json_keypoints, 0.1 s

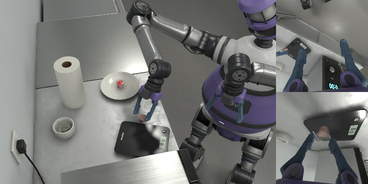R 500 -315 105, 49 -7 -87, 14 99 0, 44. L 445 -10 259, 0 0 -100, 0 100 0, 100. Camera 1167 77 1050, -59 -36 -72, -53 85 0
{"right": {"points": [440.7, -306.4, 209.4, 495.1, -347.0, 105.3, 503.9, -283.2, 105.0]}, "left": {"points": [444.9, -10.2, 378.7, 445.0, 49.9, 258.8, 444.9, -70.1, 258.6]}}

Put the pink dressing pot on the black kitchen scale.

{"right": {"points": [480.7, -295.2, 203.9, 537.9, -331.5, 100.1, 543.3, -268.9, 100.1]}, "left": {"points": [445.0, -10.0, 378.7, 445.0, 50.0, 258.7, 444.9, -70.0, 258.7]}}
